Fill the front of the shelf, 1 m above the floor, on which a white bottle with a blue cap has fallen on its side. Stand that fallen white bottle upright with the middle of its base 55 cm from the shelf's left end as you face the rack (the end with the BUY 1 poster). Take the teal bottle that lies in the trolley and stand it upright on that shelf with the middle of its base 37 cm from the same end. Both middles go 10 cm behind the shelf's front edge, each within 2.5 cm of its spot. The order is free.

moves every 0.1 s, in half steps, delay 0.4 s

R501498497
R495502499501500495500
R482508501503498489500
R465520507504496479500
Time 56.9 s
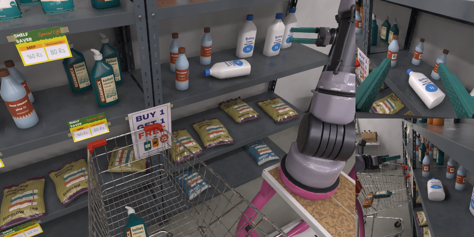C538 R616591513407507537535484592080e623527434

R448530515506494471500
R435536520509494464500
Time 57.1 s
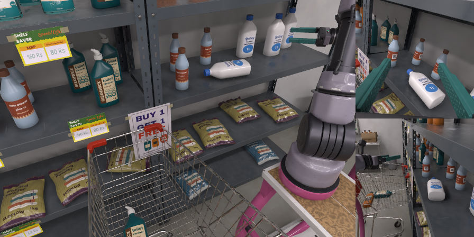C538 R616592513407508537535483592080e622527434

R431540525508494463500
R426544528508494460500
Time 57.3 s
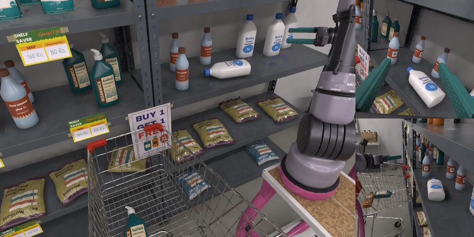C538 R614593513408512536534481592080e621527434

R424548532508494460500
R421550536508492460500
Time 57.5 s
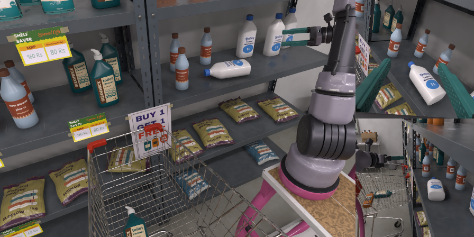C538 R606598516409524534528473592080e614525433

R419552540508492460474
R415556542510492462500
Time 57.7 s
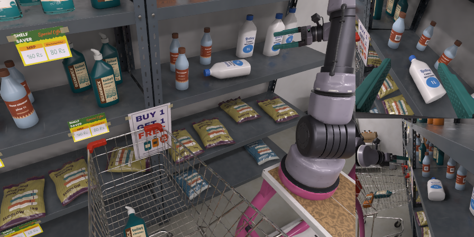C538 R600601518411533533523469592080e612525433

R415556542509492464500
R415558544507492465500
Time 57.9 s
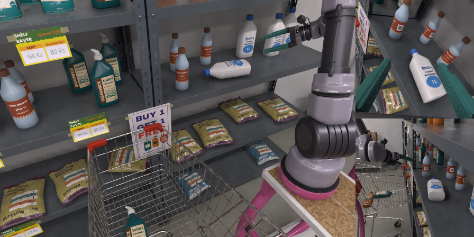C538 R590608523417547532514462592080e604524432

R415558544507492465500
R416558543508492467500e443524525
